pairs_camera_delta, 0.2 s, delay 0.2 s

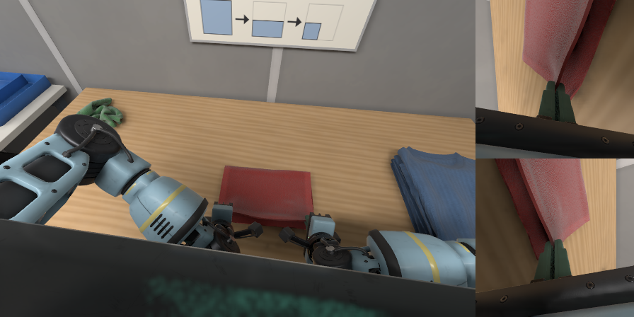R 198 173 621, 9 -17 98, 10 -98 -18, 3. L -40 151 643, 1 -17 98, -9 98 17, 3. Base. Head 8 50. Camera 1436, 0 -64 -77

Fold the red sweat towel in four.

R: position x=+5 y=+22 z=+2 rotation rx=+0.2 ry=+0.0 rz=+0.0 grip=-1 | L: position x=+3 y=+22 z=+1 rotation rx=+0.0 ry=+1.5 rz=+0.4 | base forward=+0 left=+0 turn_left=+0.0 | head pan=-0.1 tilt=+0.0
